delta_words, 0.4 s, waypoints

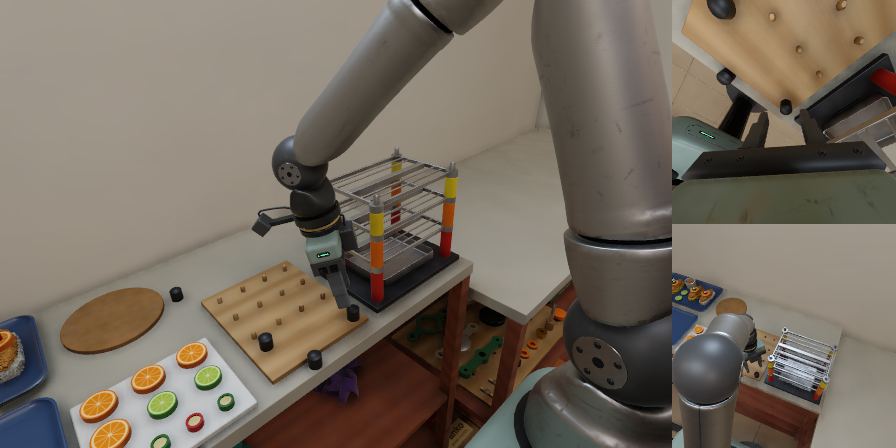R -11 398 517, 21 98 0, 0 0 100, 44. Base. Camera 471, -3 47 88, 100 5 0

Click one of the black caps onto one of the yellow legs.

R right 13 down 45 away 4 tipright 8 B500500500
